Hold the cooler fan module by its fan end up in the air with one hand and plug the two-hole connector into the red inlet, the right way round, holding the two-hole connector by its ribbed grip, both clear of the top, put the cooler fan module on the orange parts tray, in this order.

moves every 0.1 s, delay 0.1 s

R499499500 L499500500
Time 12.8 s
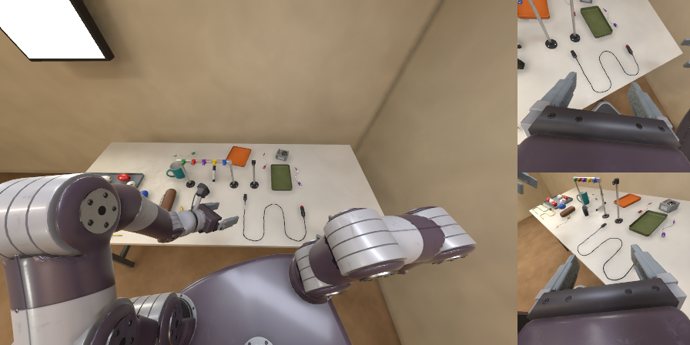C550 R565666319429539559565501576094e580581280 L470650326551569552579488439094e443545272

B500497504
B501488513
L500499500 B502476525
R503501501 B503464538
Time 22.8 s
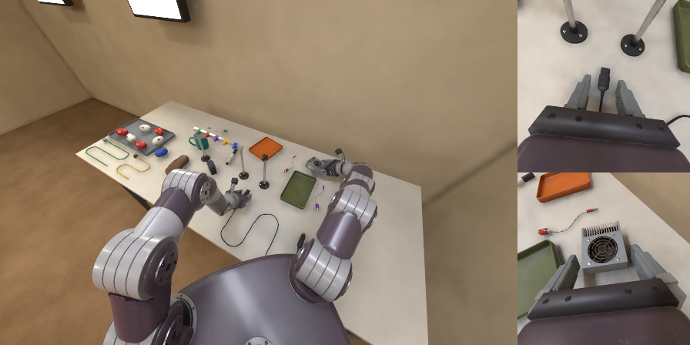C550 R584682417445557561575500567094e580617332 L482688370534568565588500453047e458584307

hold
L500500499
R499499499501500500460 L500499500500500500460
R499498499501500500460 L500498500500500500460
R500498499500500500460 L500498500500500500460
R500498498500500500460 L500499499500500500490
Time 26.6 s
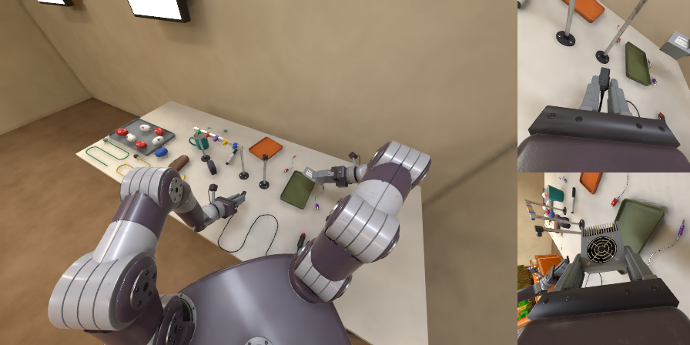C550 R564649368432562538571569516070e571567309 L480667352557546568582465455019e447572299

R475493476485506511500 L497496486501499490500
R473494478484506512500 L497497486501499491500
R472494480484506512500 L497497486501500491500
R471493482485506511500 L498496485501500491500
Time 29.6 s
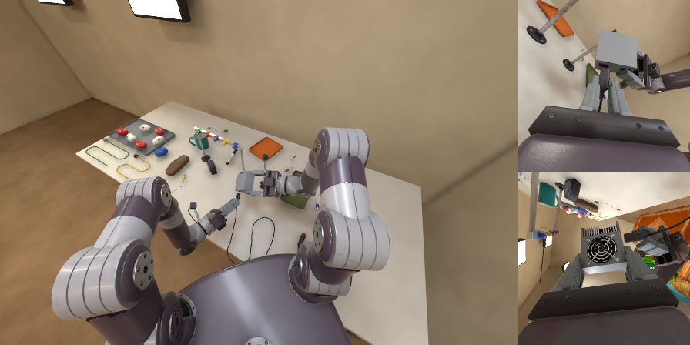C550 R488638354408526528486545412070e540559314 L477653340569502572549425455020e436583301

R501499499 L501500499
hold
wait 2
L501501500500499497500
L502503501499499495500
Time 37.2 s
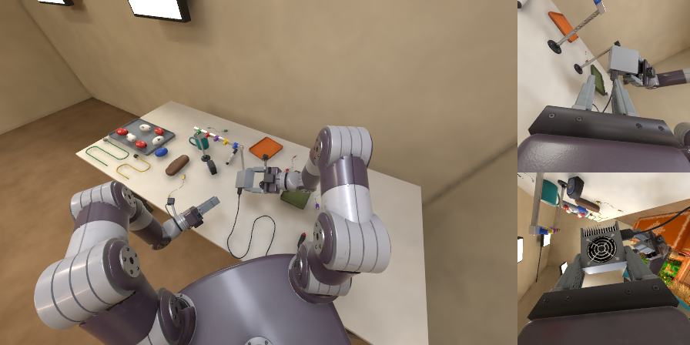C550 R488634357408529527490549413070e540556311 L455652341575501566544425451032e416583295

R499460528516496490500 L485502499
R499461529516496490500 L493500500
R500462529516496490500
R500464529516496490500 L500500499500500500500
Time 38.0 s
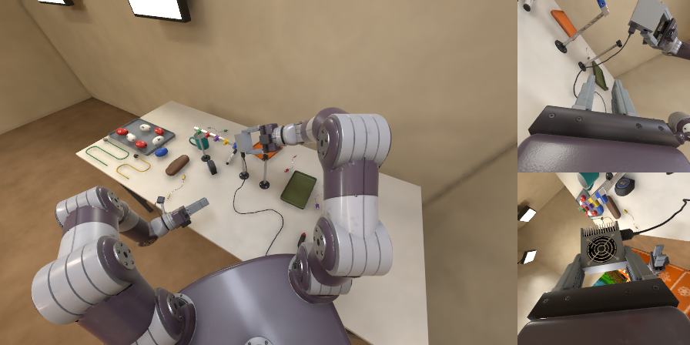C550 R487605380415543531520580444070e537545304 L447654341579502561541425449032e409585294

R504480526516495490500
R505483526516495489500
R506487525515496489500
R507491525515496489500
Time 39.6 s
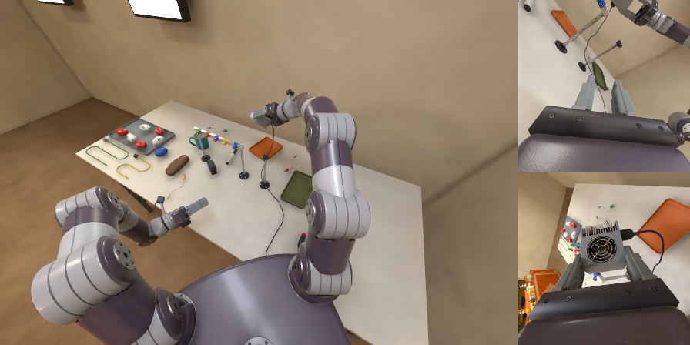C550 R503610422440559554578557526070e538559325 L447654341579502561542425449032e409585293

R521541519513495486500
R522543519513495486500
R523546519513496486500
R523548518512496486500
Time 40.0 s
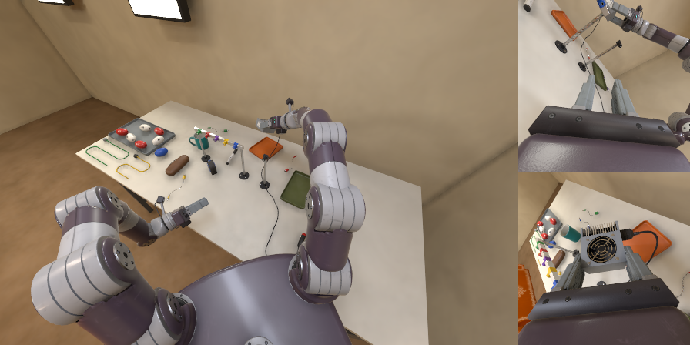C550 R511627432447560561585534541070e540569332 L447654341579502561542425449032e409585293

R522548518511496486500
R518548518511497487500
R507548519509498490500
R494548519506499493500
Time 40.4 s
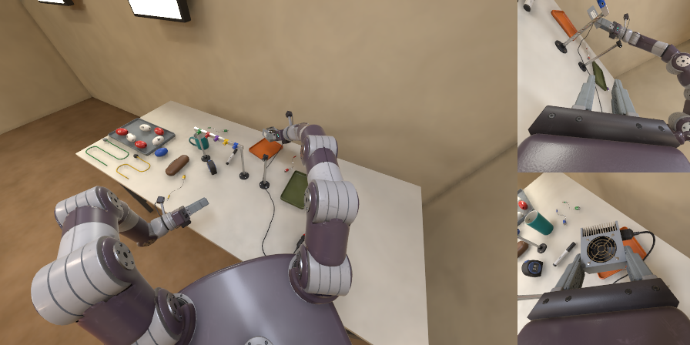C550 R520647441455559567586509550070e542585339 L447654341579502561542425449032e409585293

R483545520
R477542519
R480535513501500500500
R487526506
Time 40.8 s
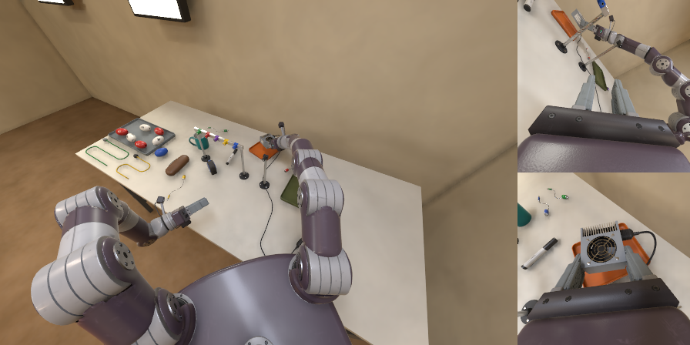C550 R514666450458558569586501551070e538605346 L447654341579502561542425449032e409585293

R494513502e496523501 Le500501502
R497505500
R499501498
hold
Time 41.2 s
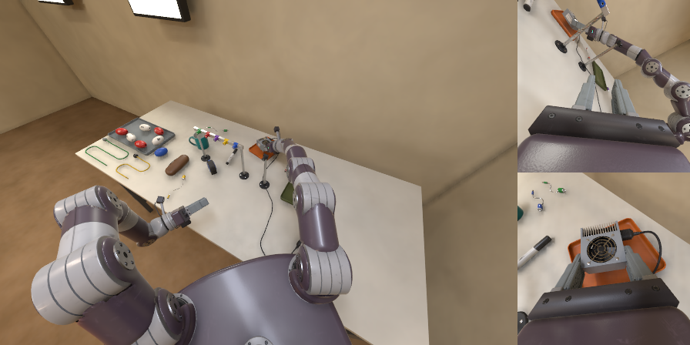C550 R511673453458558570586501551070e536614348 L447653340579502561542425449032e409585293

hold
R501505498
R501512498500500499500
R500513498
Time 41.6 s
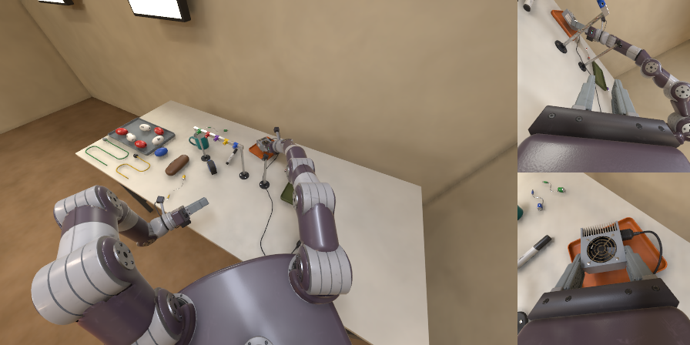C550 R511674452458558570586501551070e536615348 L447653341579502561542425449032e409585293

R500510498
R500506498
R500504498
R500502499
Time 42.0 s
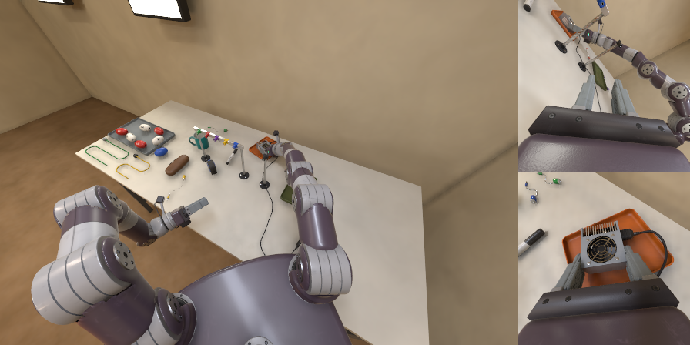C550 R511679452458559570586500551070e536619348 L447653341579502561542425449032e409585293

R500503498
hold
hold
R500501498
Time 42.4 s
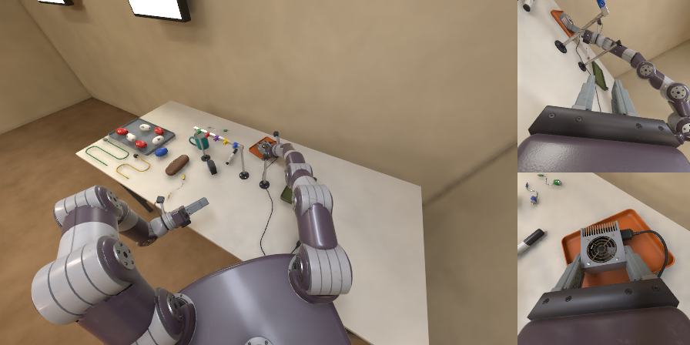C550 R511680453458557571586500551070e536621348 L447653341579502561542425449032e409585294

R501499499500500499517
hold
hold
hold
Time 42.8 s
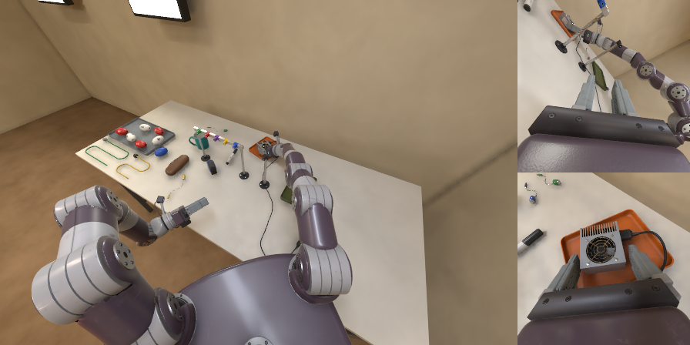C550 R511680453459557571586499551087e536621347 L447653341579502561542425449032e409585293

R500497497
R501488496
R503476494
R506463490
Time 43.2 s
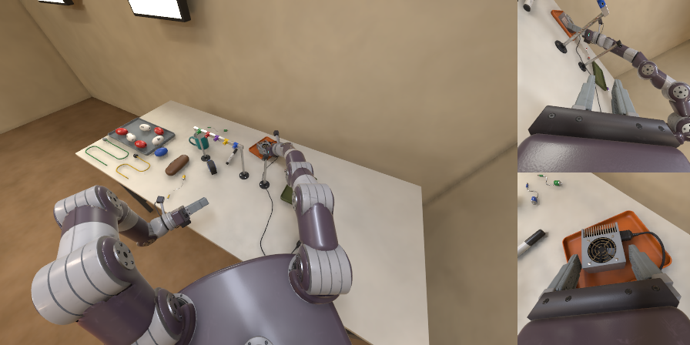C550 R511677452459557571586499551087e536619347 L447653341579502561542425449032e409585293

R508457485
R511455480
R512459477
R511468479
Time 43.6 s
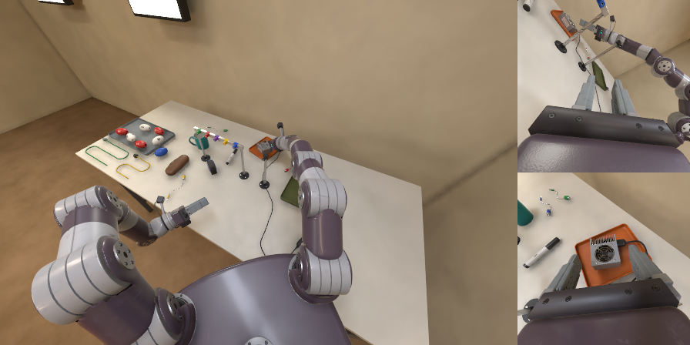C550 R515660446459557571586499551087e538602342 L447653341579502561541425448032e409585293

R509477484
R505487491
hold
hold
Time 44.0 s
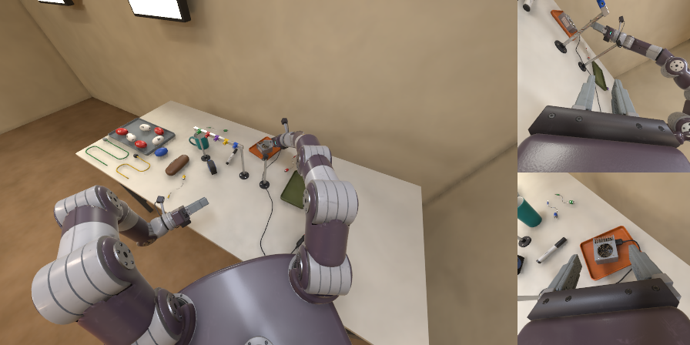C550 R518652440459557571586499551087e540591337 L447653341579502561541425449032e409585294

hold
hold
hold
hold
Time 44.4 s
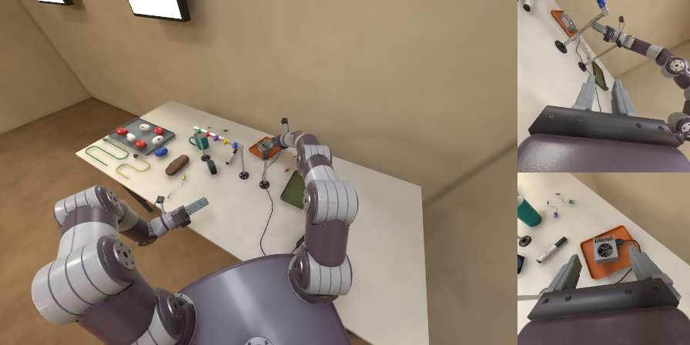C550 R518652440459557571586499551087e540591337 L447653341579502561542425449032e409585294

hold
hold
hold
hold
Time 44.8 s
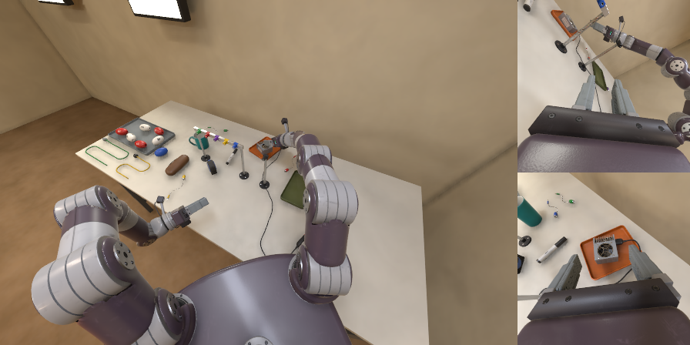C550 R518652440459557571586499551087e540590337 L447653341579502561542425449032e409585294

done
